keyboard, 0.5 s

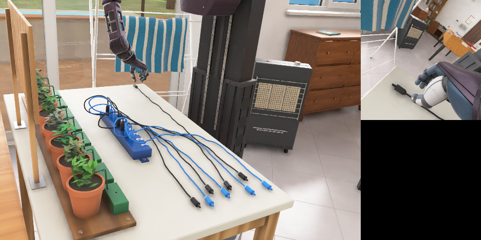R -148 485 1529, -1 99 14, 88 -6 47, 19, tips 13 23 104, 20 55 106, 6 55 105, -8 34 55, -18 33 49. Base. Camera 536, 4 40 92, 100 -9 0

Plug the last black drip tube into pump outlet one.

> a12 f30 w23 q1
